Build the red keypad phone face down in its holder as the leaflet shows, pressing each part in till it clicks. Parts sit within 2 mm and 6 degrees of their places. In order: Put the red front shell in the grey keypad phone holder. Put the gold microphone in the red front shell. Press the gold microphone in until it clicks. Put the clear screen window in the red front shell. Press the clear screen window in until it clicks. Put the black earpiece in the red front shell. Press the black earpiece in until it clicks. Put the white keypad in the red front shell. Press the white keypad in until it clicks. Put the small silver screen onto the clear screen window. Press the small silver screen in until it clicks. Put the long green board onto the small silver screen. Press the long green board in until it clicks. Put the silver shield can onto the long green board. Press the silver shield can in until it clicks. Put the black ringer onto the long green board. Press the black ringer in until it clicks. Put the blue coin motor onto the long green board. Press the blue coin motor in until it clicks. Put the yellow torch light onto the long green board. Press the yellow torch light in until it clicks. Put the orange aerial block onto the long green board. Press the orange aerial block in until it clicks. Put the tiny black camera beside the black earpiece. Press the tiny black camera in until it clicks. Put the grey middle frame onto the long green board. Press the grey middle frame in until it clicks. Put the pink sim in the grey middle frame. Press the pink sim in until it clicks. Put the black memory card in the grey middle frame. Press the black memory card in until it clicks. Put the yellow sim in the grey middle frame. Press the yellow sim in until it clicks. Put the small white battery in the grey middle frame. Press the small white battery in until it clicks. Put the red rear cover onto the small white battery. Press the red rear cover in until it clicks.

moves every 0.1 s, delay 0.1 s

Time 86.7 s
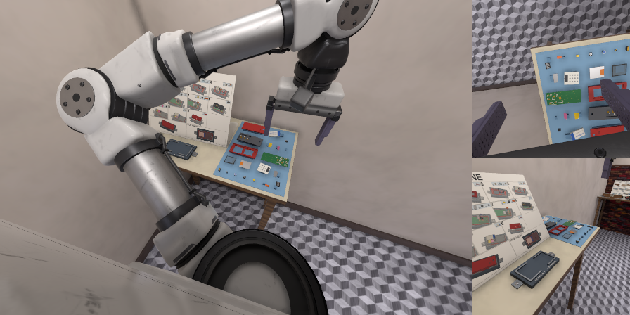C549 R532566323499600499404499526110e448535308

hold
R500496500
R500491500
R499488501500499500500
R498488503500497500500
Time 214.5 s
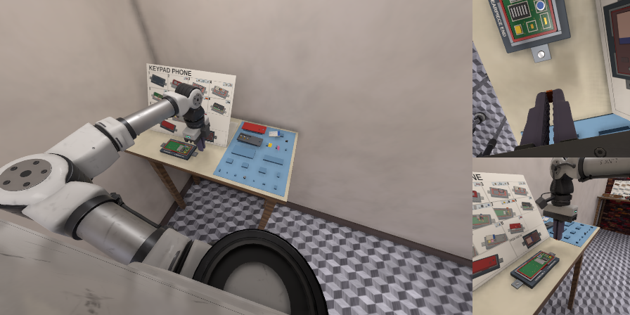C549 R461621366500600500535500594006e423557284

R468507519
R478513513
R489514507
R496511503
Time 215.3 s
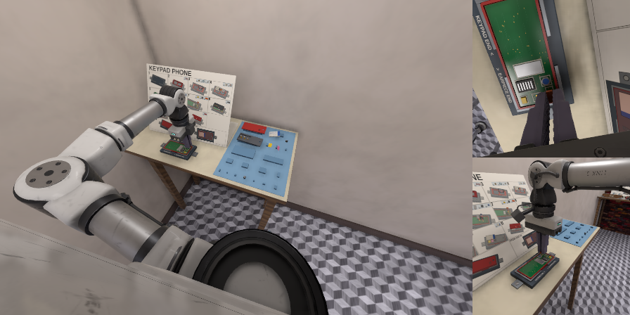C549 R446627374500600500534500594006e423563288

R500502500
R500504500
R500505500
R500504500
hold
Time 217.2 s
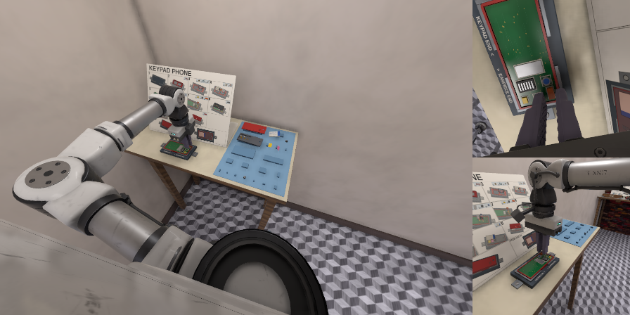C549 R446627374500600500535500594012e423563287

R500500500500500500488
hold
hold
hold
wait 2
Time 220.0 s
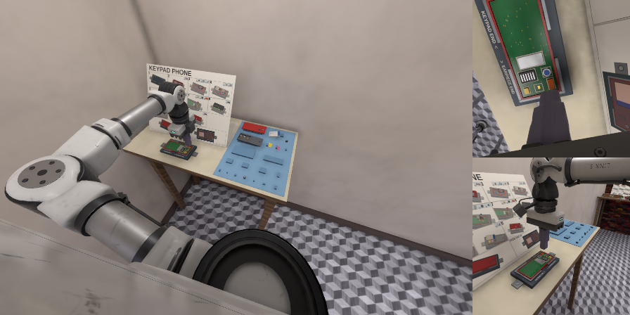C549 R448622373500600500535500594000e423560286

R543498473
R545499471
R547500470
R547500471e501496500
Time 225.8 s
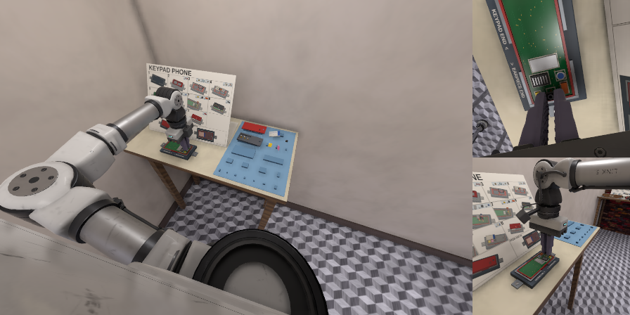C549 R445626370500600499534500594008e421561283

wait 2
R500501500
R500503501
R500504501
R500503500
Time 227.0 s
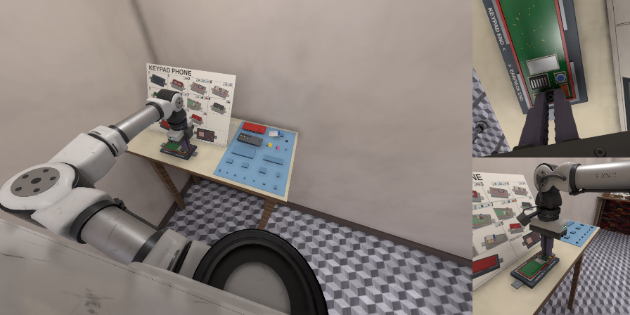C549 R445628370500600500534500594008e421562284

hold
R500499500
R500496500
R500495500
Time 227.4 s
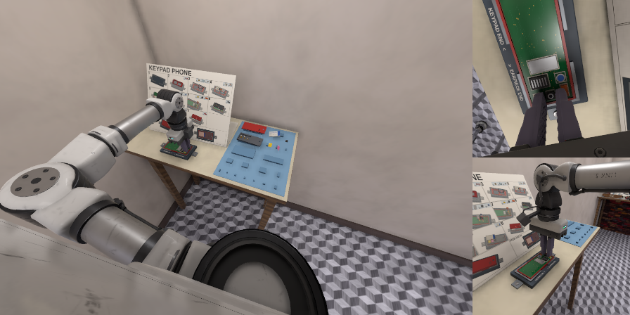C549 R445628370500600500534500594012e421562284

hold
R499499501
R499499501500500500488
hold
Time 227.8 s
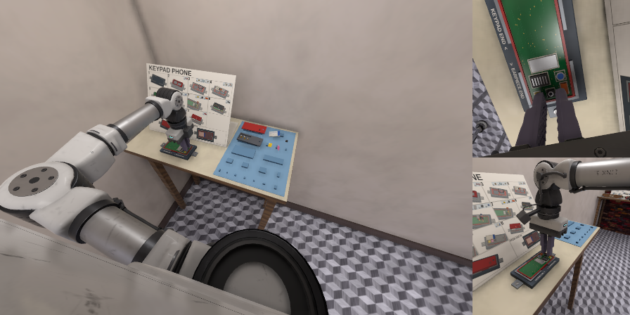C549 R445627370500600500534500594012e421561284

hold
hold
R500501500
R500503500
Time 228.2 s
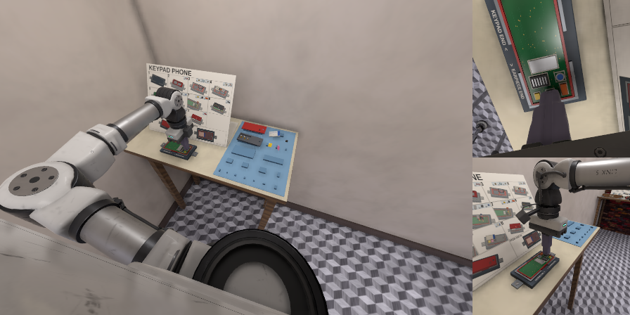C549 R445626370500600500534500594000e421561284

R500505500
R500506500
R500507500
R500507500
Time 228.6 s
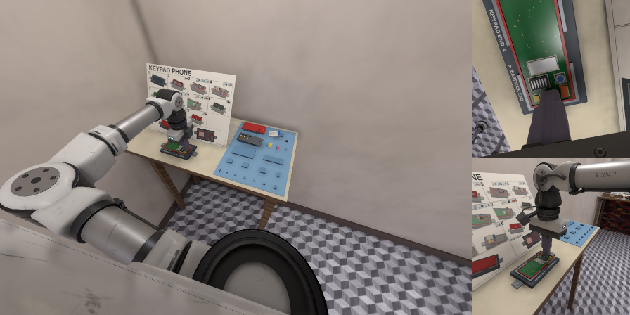C549 R445628370500600500534500594000e421562284

R500508500
hold
R500507499
hold
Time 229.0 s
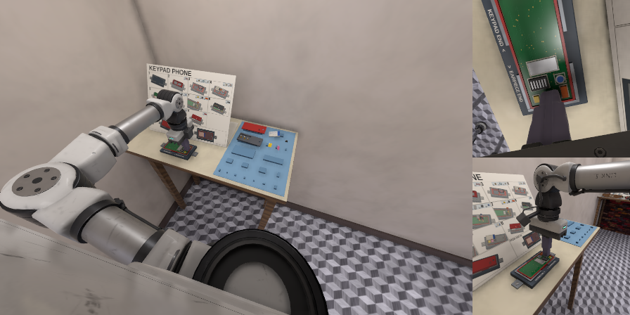C549 R445628371500600500534500594000e421562284

hold
R500503499
R500499499
R500493499
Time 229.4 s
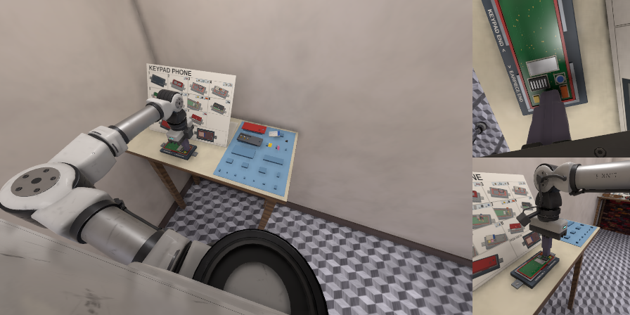C549 R445628371500600500534500594000e421562284

R501487500
R502482500500503500500
R505482500500506500500
R509487500500510500500
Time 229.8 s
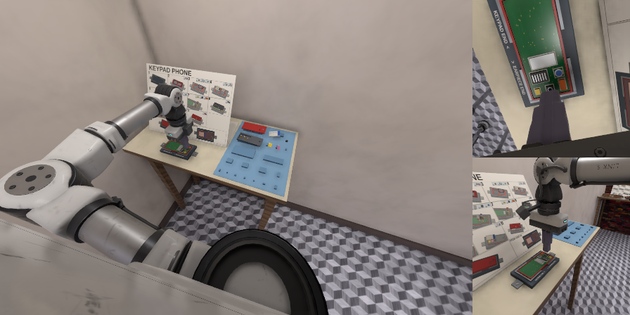C549 R446623370500600500536500593000e422560283

R513494500500514500540
R516498500500518500540
R517499499500520500540e501505505
R518500499500520500540
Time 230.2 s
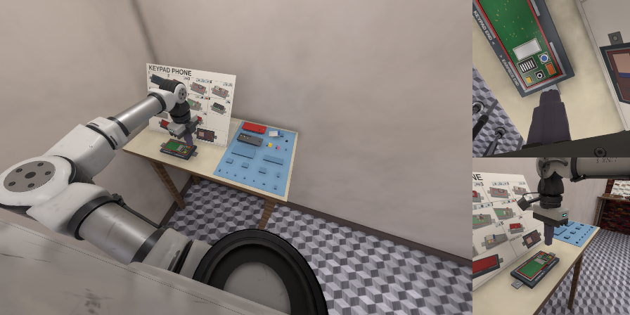C549 R451620370500600500555500584000e422558284

R518501499500520500540
R518500500500520500540
R518500500500520500527
R518500500499520500500
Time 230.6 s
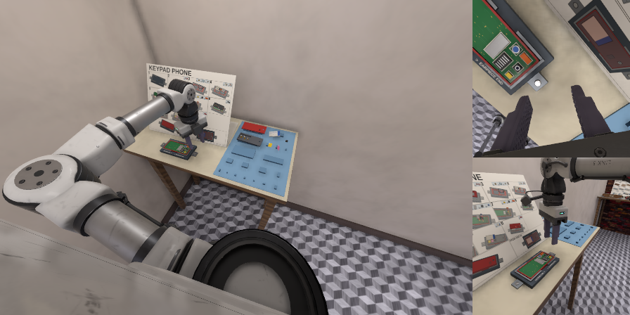C549 R458620370500600500576500565054e423560286

R518500499499520500500
R518500499500520500500
R518500499500521500500
R517500500500521500500
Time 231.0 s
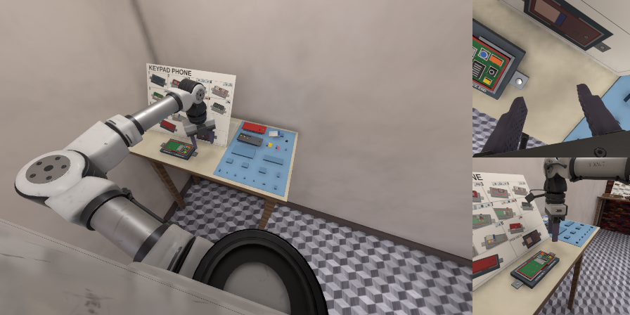C549 R466620370500600499591500541059e424560289

R517500500500520500500
R518500500500520500500
R518500500500520500500
R517500500500520500500
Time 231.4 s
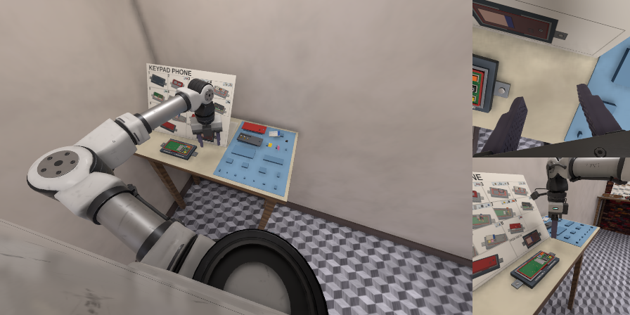C549 R473620370500600499599500513059e426561292

R517500499500520500500
R518500499500520500500
R518500500500520500500
R518500500500520500500
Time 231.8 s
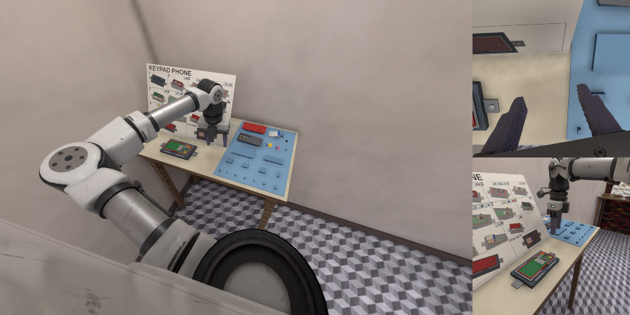C549 R480620369500600499599500485059e427562296

R518500500500520500500
R517500499500520500500
R517500499500520500500
R518500499500520500500
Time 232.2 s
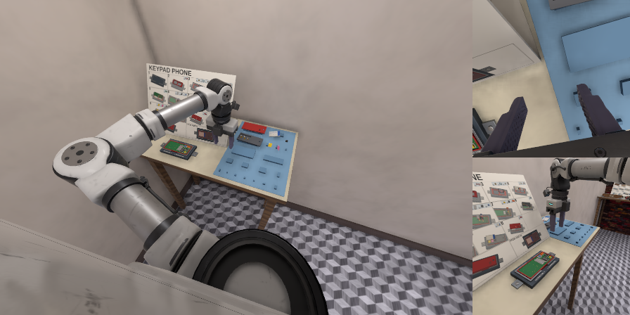C549 R487620369500600499591500458059e430562299

R518500500500520500500
R518500500500520500500
R517500500500520500500
R517500500499520500500
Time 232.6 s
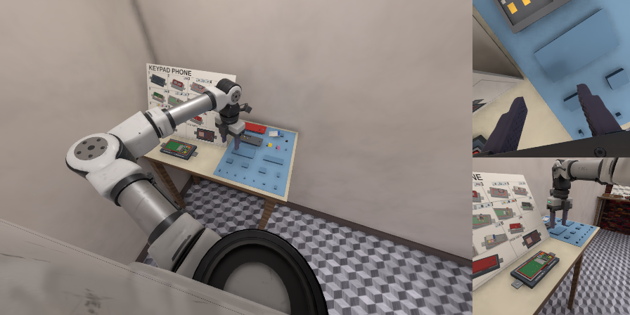C549 R494620369499600500575500434059e432563303

R517500501499520500500
R516500503500520500500
R515500505500520500500
R513500508500520500500
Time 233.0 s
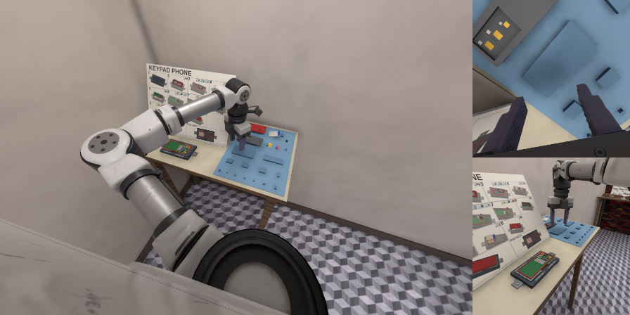C549 R500620370499600499553500415059e435563307

R513501510500520500500
R512501511500520500500
R511500511500520500500
R510500513500520500500
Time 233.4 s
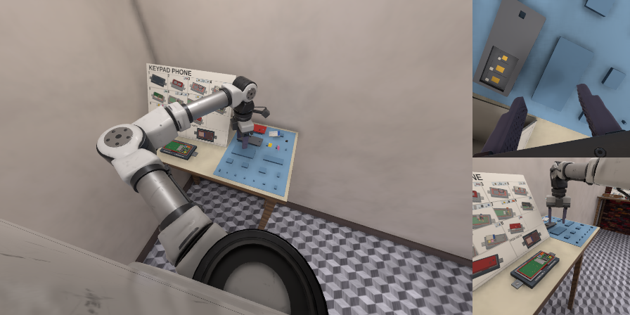C549 R506620374499600499527499404059e440564312

R510500514500520500500
R510500515500521500500
R510500515500521500500
R509500515500520500500
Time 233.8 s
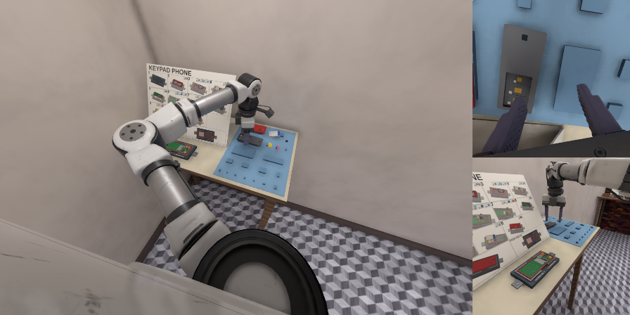C549 R510620380499600499499499400059e445565317

R510500515500519500500
R509500514500518500500
R508501512500517500500
R506503510500514500500
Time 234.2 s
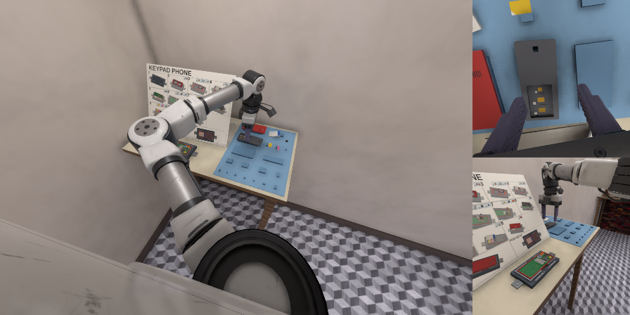C549 R513620385499600498472498404059e450566322

R505506508501511500500
R504509505501507500500
R502509502
R500506501
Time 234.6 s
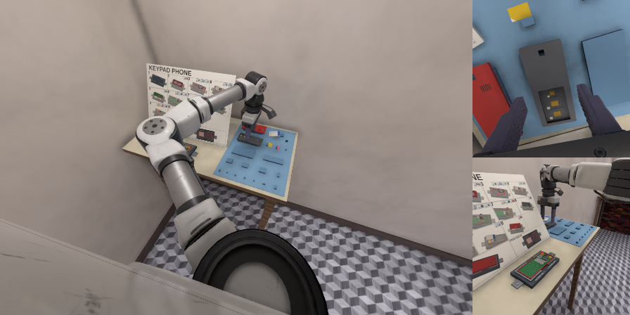C549 R515623388499600499459499409059e453567324

hold
hold
hold
R500504500
R500508499
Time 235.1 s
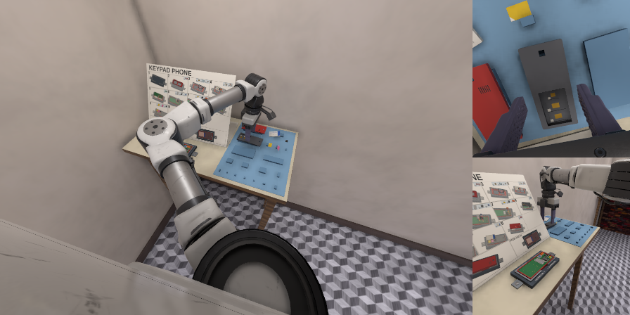C549 R515624388499600499459499409059e453568324

R500513499e500510501
R500513500
R500511500
R500507500
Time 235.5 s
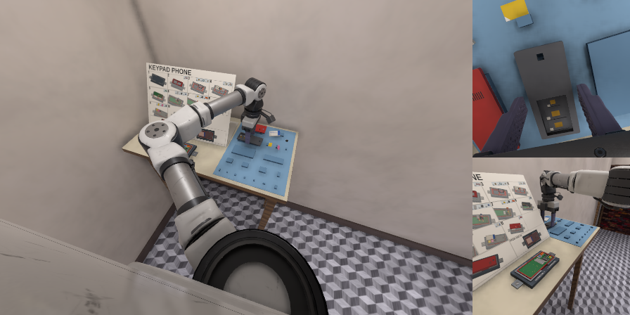C549 R515628388499600499459499409059e453571324

hold
hold
hold
R500500500500500500486
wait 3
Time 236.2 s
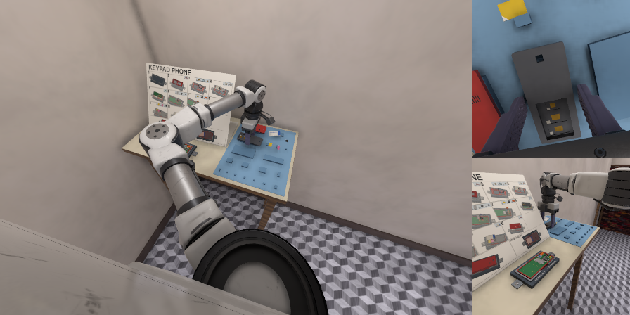C549 R515629388499600499459499409059e453571324

hold
hold
hold
R500500500500500500493
R500500500500500500504
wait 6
R500494500
R499488499
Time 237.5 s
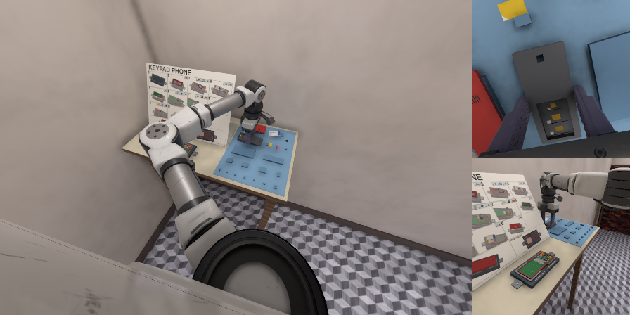C549 R515629388499600499459499409051e453571324

R497481494
R492479486
R485482473
R479488461500499500500
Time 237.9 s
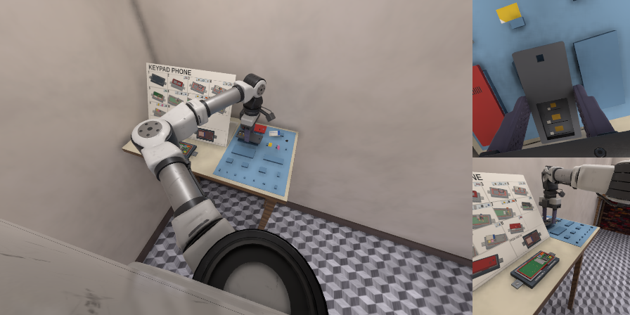C549 R513622384499600500459499409051e450568322

R474495454
R469499454499498500500
R461500462
R453500472
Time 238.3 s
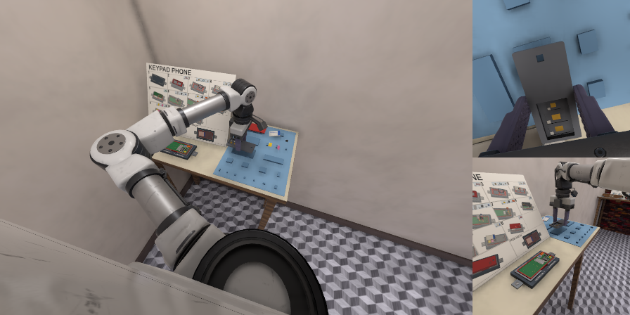C549 R502620367499600500461499408051e437566309

R447500485499499500500
R444501495499498500500
R443501504
R444500509
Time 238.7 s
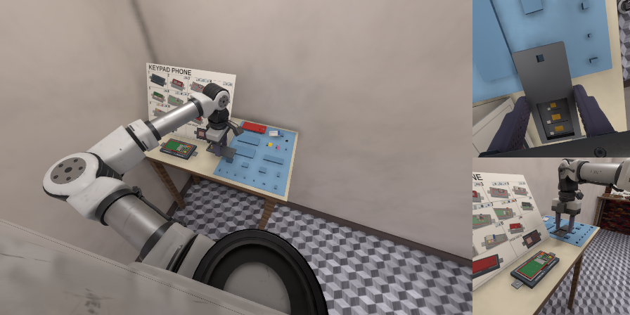C549 R481620362499600499463499407051e425567294

R445500513500499500500e491505483
R445500515500498500500e494506489
R445500516
R446500517500499501500
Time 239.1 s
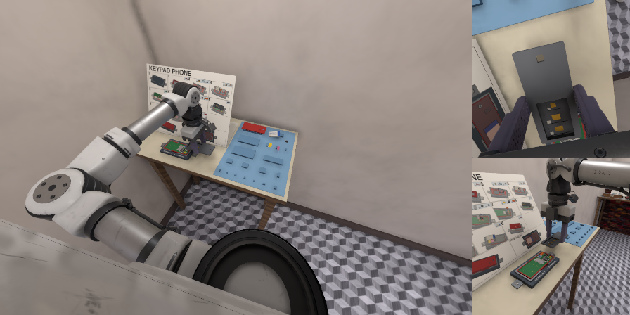C549 R459621367500600498464498407051e421570286

R449501516
R453502514501499501500
R463507511
R473512508
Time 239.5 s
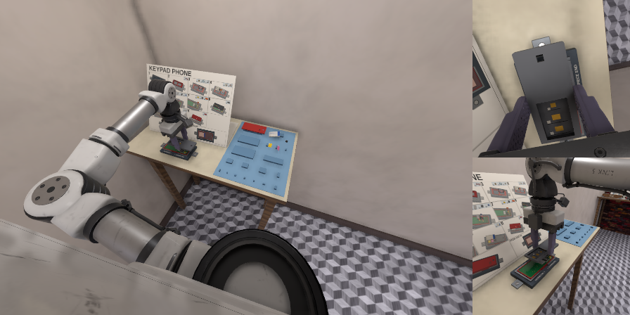C550 R441622371500600499465499406051e424570283

R486514505
R495511502
R500506501
hold
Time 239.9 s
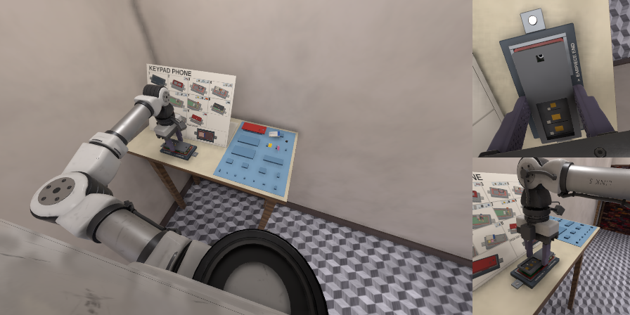C550 R436627372500600499465499406051e424573284

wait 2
R500502499
R500505499
R500505500
R500504500
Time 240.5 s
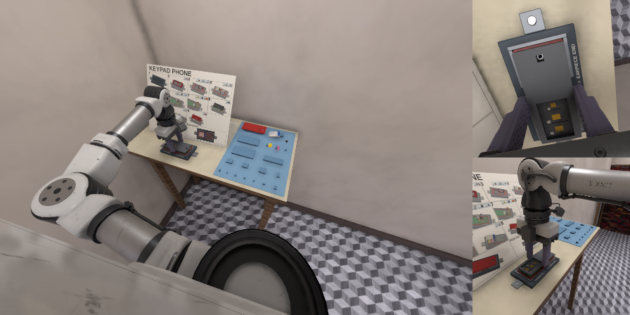C550 R436628372499600499465499406051e424573283

R500502500
hold
hold
R500500500500500500510
R500500500500500500507
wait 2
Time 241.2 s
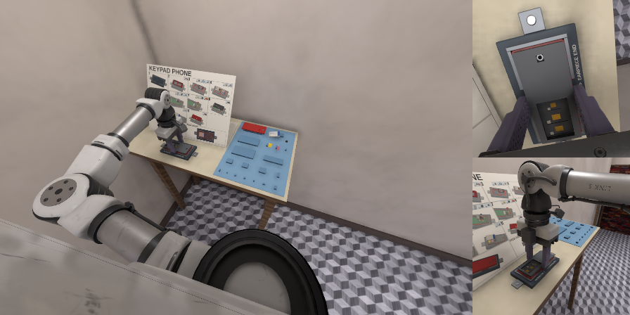C550 R436629372499600499465499406051e424574283

hold
hold
R500497500
R500492500
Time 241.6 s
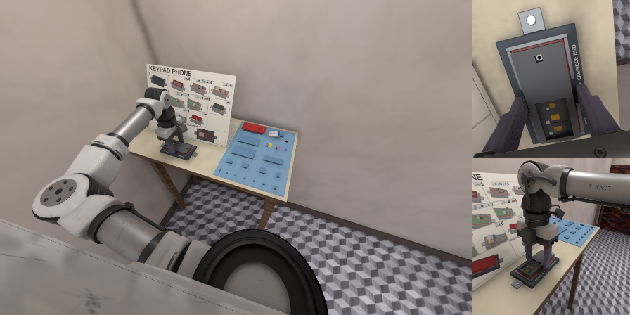C550 R436629372499600499465499406058e424574283

R501491500
R504494498
R507499497
R507500497
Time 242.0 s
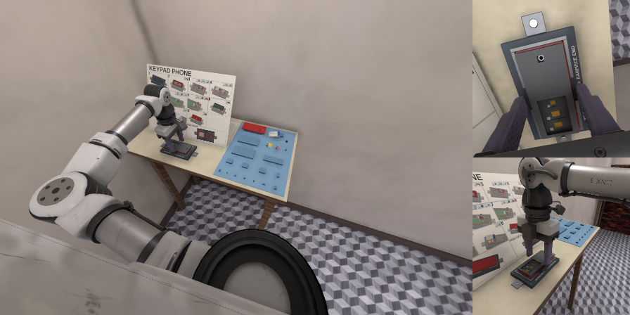C550 R437626372500600499465499406058e424573283

R505500499
hold
hold
R500500499500500500460
R500500499500500500460
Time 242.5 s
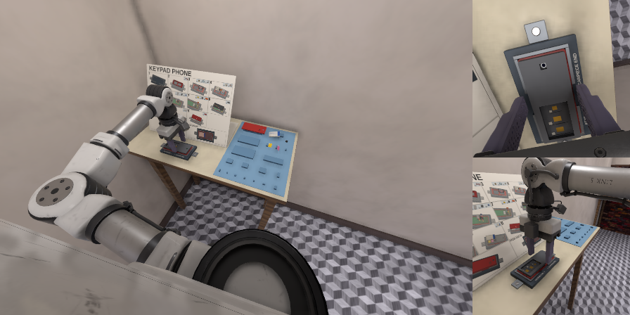C550 R439626371499600499465499406058e424572283

R500500500500500500460
R500500500500500500460
R500500500500500500464
hold
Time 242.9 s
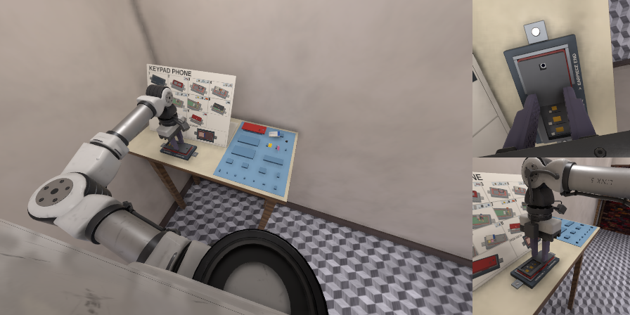C550 R439626371499600499465499406022e424572283

hold
hold
hold
hold
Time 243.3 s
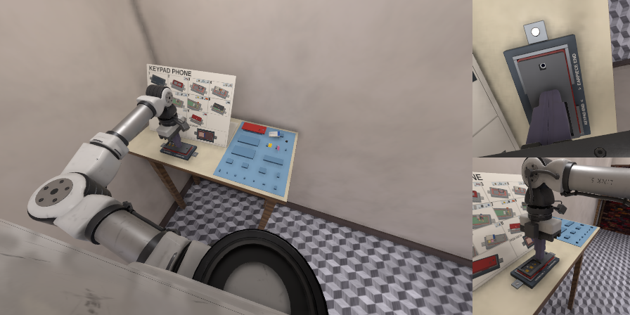C550 R439626371499600499465499406000e424572283

R500501500
R500503500
R500506500
R500507500
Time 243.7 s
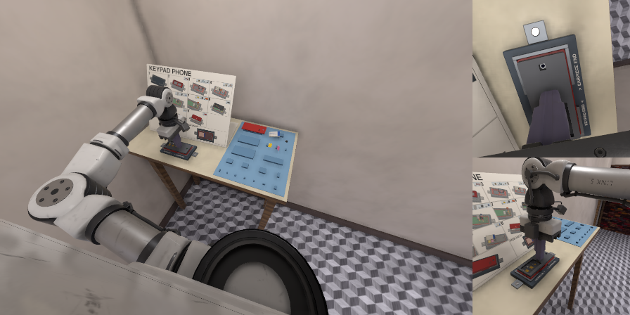C550 R439627371499600499465499406000e423573283

R500508500
R500509500
R500512500
R500514500499500500500
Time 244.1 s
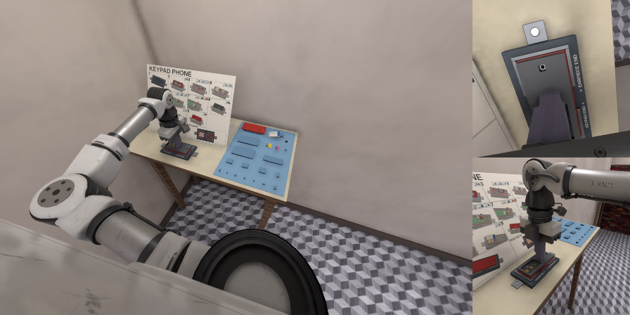C550 R439628372499600500465499406000e423573283

R500515500
R500515501
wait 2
R500507500
R500500500
R500494500
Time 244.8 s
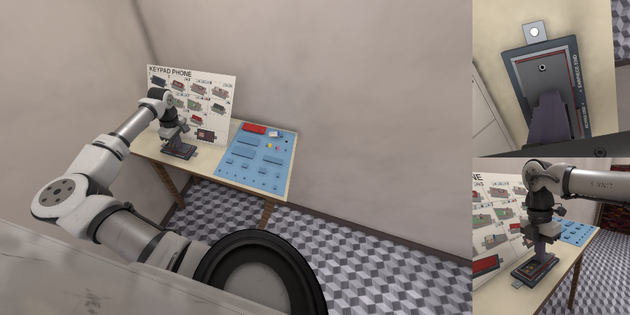C550 R439628372499600499465499406000e423574284

R501488500
R507482500501500501500
R516481499501500503500
R531486497502500506500
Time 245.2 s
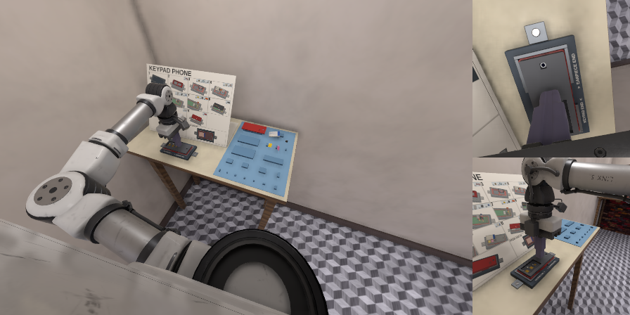C549 R437623373499600499466499406000e421570285

R543493496504501508533
R551498495504501509500e505493509
R553500495504500509500e508494515
R554500495504500510500
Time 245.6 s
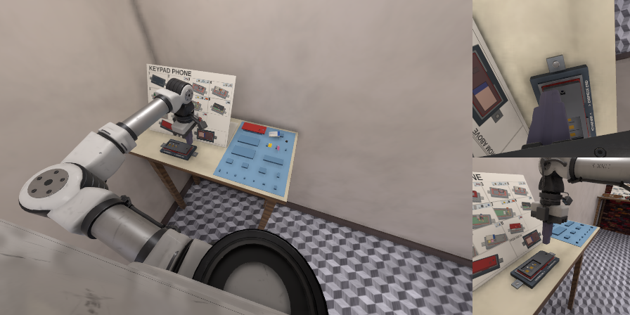C550 R455620370489599503465499406003e425567285

R554500496504500510500
R554501497504501510500
R554501498504501510500
R555501499504501510500
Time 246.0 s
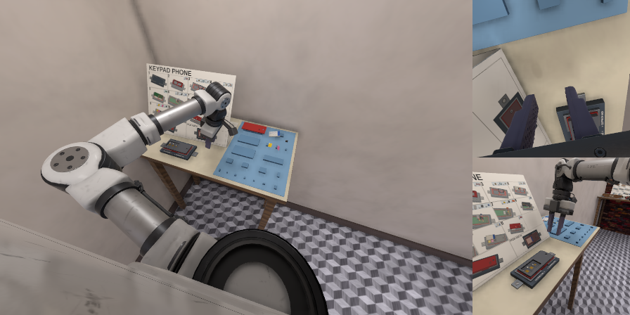C549 R474619370474596509465500406033e429561298

R555500501505500510500
R554500502505500510500e542485540
R554500503504500510500e548479538
R554501504504501509500
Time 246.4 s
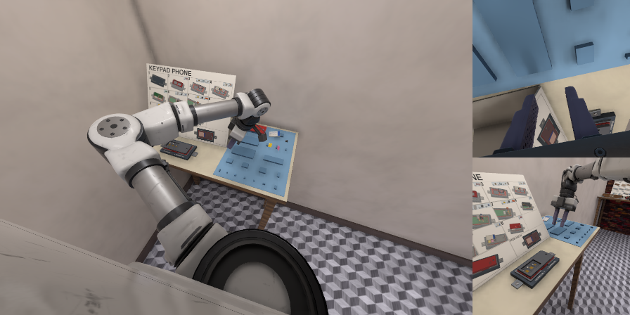C549 R496619370461591516464501407033e443556313

R554501504504501509500
R554501504504500510500
R555500504504500510500e564492528
R555500505505501510500e568489522
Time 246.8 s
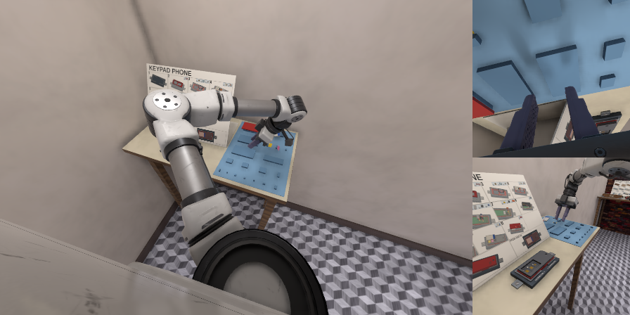C549 R517620372449583521464501407033e465552328

R553500505505501510500e567494517
R551502504504501509500e564502513
R546503503503500508500e561499507
R535509503503500506500e548500503
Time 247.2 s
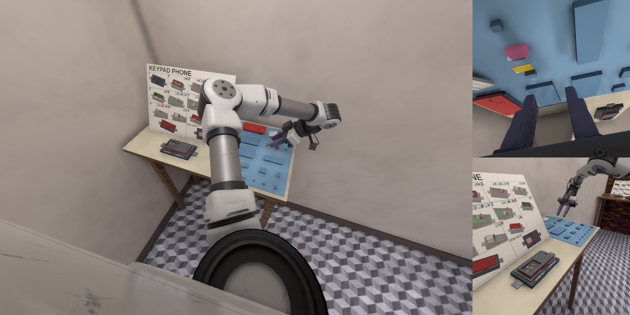C549 R539620374438574526463501407033e492550336

R523514502503500504500
R511517501501501502500
R504513501
hold
